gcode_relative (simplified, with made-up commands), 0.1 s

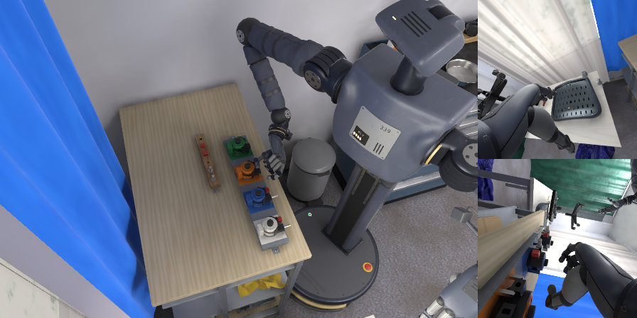R 281 -244 103, 89 -4 -45, 12 98 17, 33, tips 17 13 112, 16 79 112, 6 44 74, -10 40 66, -22 39 60. L 380 360 407, 0 0 -100, -100 0 0, 96, tips 15 12 123, 21 -106 124, 4 -106 125, -13 -107 122, -28 -104 102. Base. Camera 809 235 1199, -38 -43 -82, -75 66 0

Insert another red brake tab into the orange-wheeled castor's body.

T1 G91 G1 X11.1 Y-20.4 Z1.8 A2.0 B1.6 C1.8 S20.6
T1 M100 (thumb) 0.5 4.0 0.1
T1 M100 (index) 0.4 -3.8 0.2
